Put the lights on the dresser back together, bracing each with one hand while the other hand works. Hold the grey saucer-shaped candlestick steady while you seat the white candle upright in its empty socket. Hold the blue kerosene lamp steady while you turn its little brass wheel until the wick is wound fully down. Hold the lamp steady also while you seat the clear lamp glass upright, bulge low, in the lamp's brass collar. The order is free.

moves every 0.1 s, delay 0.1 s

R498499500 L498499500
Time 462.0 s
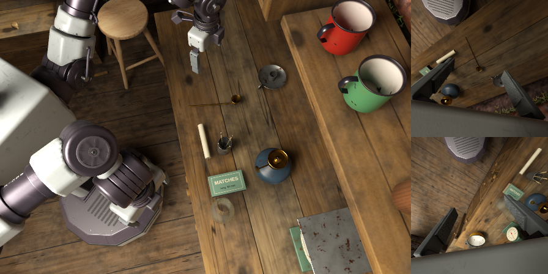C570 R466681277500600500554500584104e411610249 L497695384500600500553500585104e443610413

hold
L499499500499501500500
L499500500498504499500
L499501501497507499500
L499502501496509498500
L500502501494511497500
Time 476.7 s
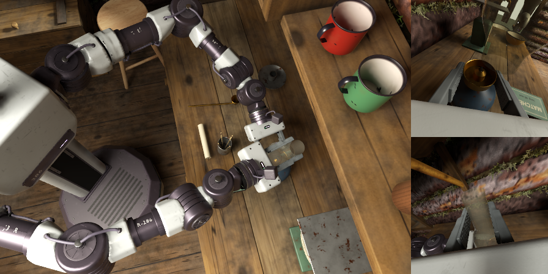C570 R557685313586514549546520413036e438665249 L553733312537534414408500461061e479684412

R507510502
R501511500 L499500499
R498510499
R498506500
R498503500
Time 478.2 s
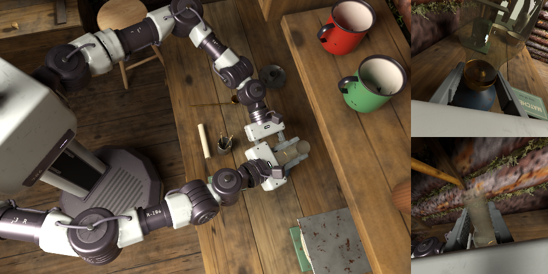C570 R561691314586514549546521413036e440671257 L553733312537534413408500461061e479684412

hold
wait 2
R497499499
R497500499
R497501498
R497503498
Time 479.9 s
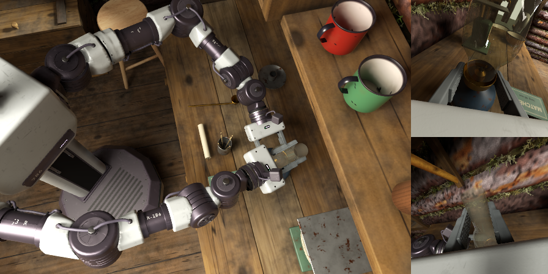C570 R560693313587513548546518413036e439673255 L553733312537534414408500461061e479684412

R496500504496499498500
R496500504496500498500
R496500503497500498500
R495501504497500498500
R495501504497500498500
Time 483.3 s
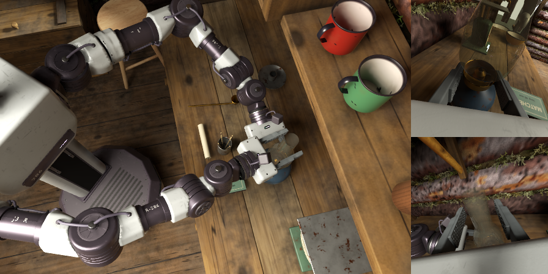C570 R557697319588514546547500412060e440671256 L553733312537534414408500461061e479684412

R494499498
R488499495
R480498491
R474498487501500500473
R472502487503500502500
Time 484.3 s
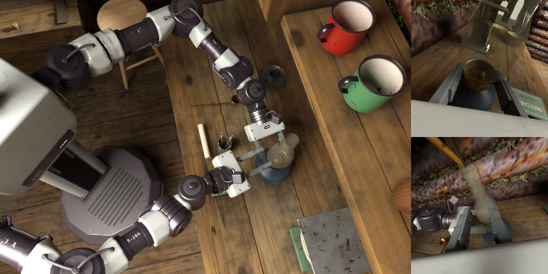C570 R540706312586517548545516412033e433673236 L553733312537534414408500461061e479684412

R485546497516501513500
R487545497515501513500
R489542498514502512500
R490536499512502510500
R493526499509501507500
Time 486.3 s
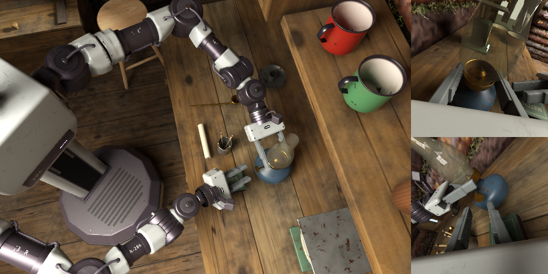C570 R532738310582525552530559425033e429696233 L553733312537534414408500461061e479684412

R516499505
R516500505
R514500505
R509499503
R504499501500500500486
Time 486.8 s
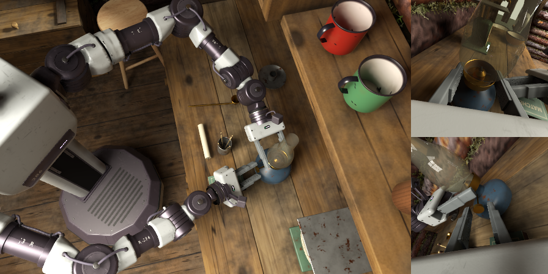C570 R540738312581525553530559425033e432697241 L553733312537534414408500461061e479684412

hold
R499499500
hold
hold
hold
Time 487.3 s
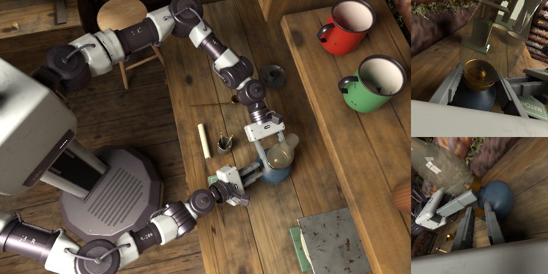C570 R541738313581525553531559425022e433697243 L553733312537534414408500460061e479684412

R499499499499500499500
R499499498497500498500
R499500498494500498500
R499500498488500496500
R499500498483500493500
R499500498480500492500
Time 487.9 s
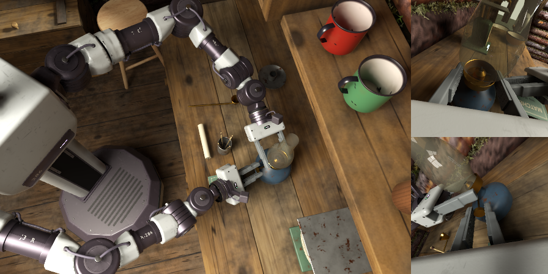C570 R541738313582527550534547418022e433695243 L553733312537534414408500460061e479684412

R499500498478500491500
R499500498477500491500e507483511
R499500498477500491500
R499500498477500491500e504492510
R499500498478500491500e503499509
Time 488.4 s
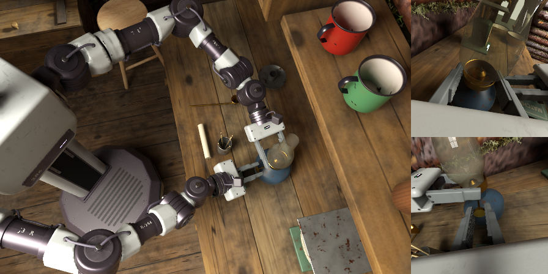C570 R542738312588530537538505408022e436687246 L553733312537534414408500460061e479684411

R499499499479500492500e502503508
R499499499480500493500e501507506
R499499499482500493500e500507506
R499499499484500494500
R499499499485500494500e502504508
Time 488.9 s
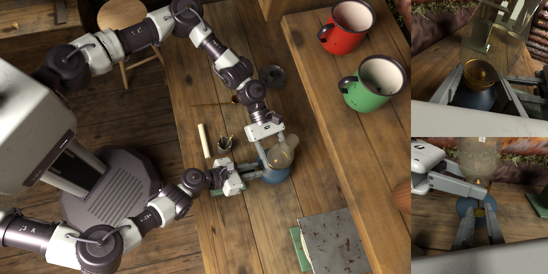C570 R542738311592529526535466413022e437688249 L553733312537534414408500460061e479684411

R499499499485500494500e500507506
R499499499487500495500e500510505
R499499500488500496500e500508506
R499499500491500497500
R499498500495499497500e499506502
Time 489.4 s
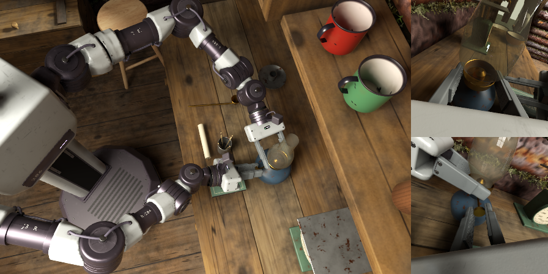C570 R542738311595526519531443424022e437690251 L553733312537534414408500461061e479684411

R499498500497499498500
hold
hold
R499499500500500500511 L498500501501500500517
hold
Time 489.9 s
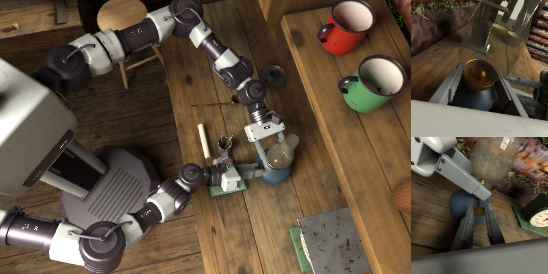C570 R542738311595525519530440426022e437691251 L553733312537534414408500461061e479684411

hold
hold
R498498500 L499497499
hold
R497499500 L498498500
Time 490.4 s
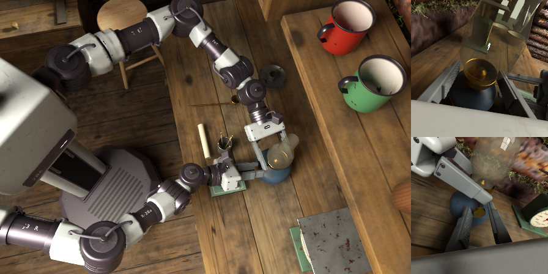C570 R542738311595525519530440426033e437691251 L553733312537535414408500461079e479684412

R494499498 L497497504
R490499496 L494495510
R485498494 L491491519
R482499493 L489489529500500500468
R483499494 L490490538500499500500
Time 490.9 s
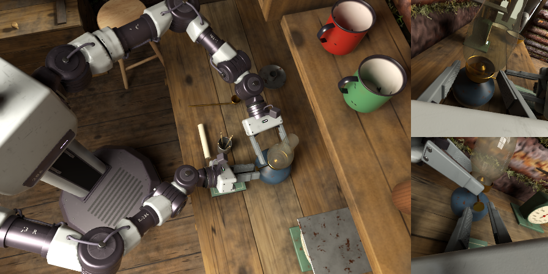C570 R538738309595525519530440426033e436690248 L551731318537535414408500461079e477682415

R487499496 L493493547501498500500
R493499498 L498498554503497501500
L502502558504496502500
L505504559504495502500
L506504560504495502500
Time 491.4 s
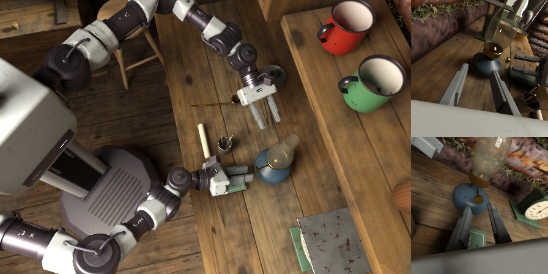C570 R534738308595525519530439426033e435689244 L549730345541539417410500456047e465677428

L505503560503495502500
L505502561504495502500
L505501561504495502500
L505501561504494502500
L505506559504494502500
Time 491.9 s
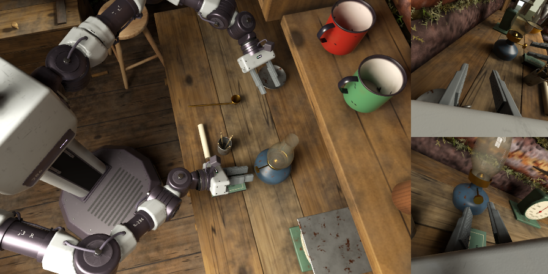C570 R534738308595525519530440426033e435689244 L552731378547546424415500447047e456674434

L505512554504495502500
L504523544503495502500
L503529534503496502500
L501526524503497501500
L500517514502498500500
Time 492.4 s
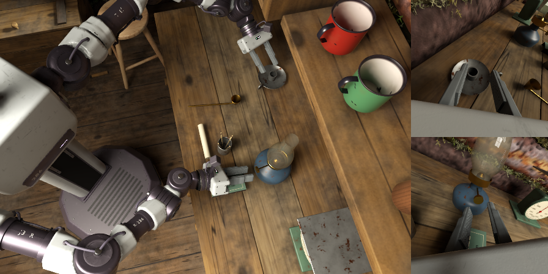C570 R534738308595525519530440426033e435689244 L554742403551552431420500440047e456675434

L499508506501498500500
hold
hold
hold
hold
L500501497
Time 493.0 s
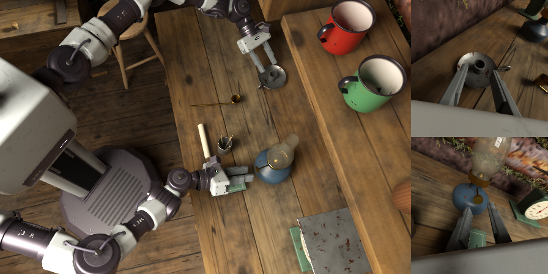C570 R534738307595525519530440426033e435689244 L554746405552553433421500439047e458676433

L502503494
L504507490
L507510488
L507510487
L506507488
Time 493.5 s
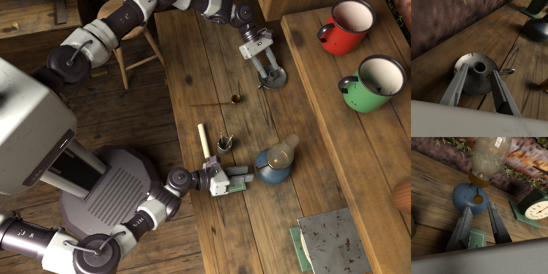C570 R534738308595525519530440426033e435689244 L557750401552553433421500439047e461679431

L504504492
L501501496
L499499498
hold
L499498499500500500477
hold
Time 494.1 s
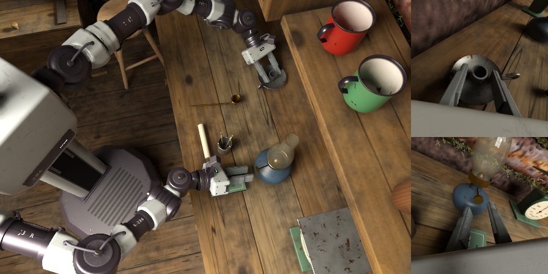C570 R534738308595525519530440426033e435689244 L559752398552553433421500439047e464681428

hold
hold
hold
hold
R498499499501500500513
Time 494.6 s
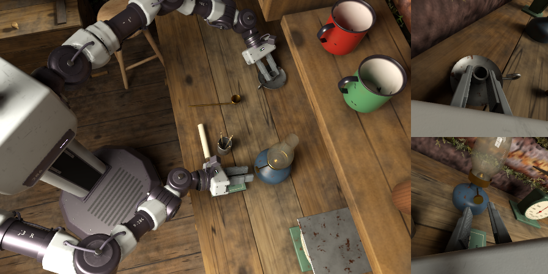C570 R534738308595525519530440426033e435689244 L559752398552553433421500439029e464681428

R496497495502500501500 L498495499500500500494
R493495489502499502500 L497492498
R488491480504498504500 L495486492
R482488471506497506500 L492480485
R478486464508496507500 L486475475500499500500
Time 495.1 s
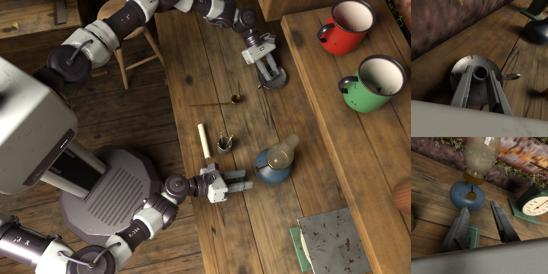C570 R531736302593528522534445424046e433686237 L559749396552553433421500439029e462679430

R476486460509495508500 L480473466
R475489458509495509500 L477472461500499500500
R475493458509496510500e484491478 L477473459500499500500e484496511
R475496456509496510500 L477473458500498500500
R474499456509495510500 L478472458
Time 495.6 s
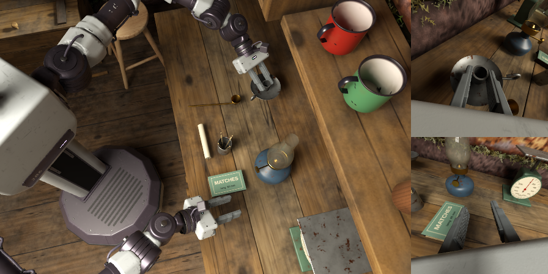C570 R519731280586538533547464420046e420677214 L549735377554553435423500436029e452673437

R474501454509496510500 L477473458500499500500
R474502455508496511500 L477472457
R474503456508497511500 L477473458499499500500
R475503457508497511500 L479475459499498500500
R476503460507497510500e477492486 L480480456e508500496
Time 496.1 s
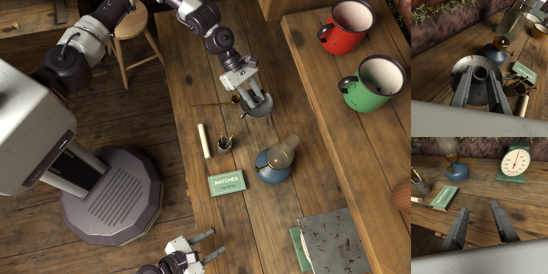C570 R506732256575548546558486419046e402672198 L538722355556553436425500434029e448672439

R479502464505498508500 L481486453500499500500e522502488
R484502475504498506500 L482493451
R490501484503499504500 L484495448500499500500
R495501493 L484499448500498500500
R498499498500500501500 L484499449
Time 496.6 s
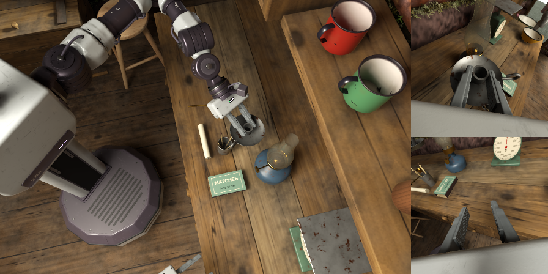C570 R498733242568552552561500421046e393670192 L530717329557553438426500432029e460673432

L483499449500499500500e540502462
L484499449500499500500e539499455
R498500500 L486502450500498500500e539500451
L488508451e534503448
L491516452500499500500
